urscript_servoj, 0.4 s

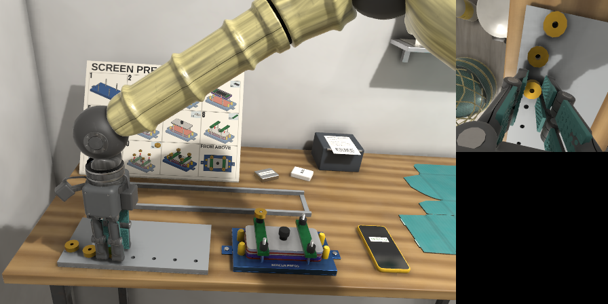R joints 114 3 49 88 -58 -56 11, 747 132 38, -2 -1 -100, 81 -59 -1, 22. Torso joints 643. Base. Camera 172 249 533, 76 -47 -46, -49 -87 7
servoj([1.9848, 0.0537, 0.8504, 1.5317, -1.0083, -0.9780, 0.1949])
rq_move(204)
set_torso([0.643])
set_base([0.000, 0.000, 0.0000])

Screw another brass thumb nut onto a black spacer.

servoj([1.9940, 0.0643, 0.8636, 1.5382, -1.0096, -0.9930, 0.1918])
rq_move(223)
set_base([0.000, 0.000, -0.0003])
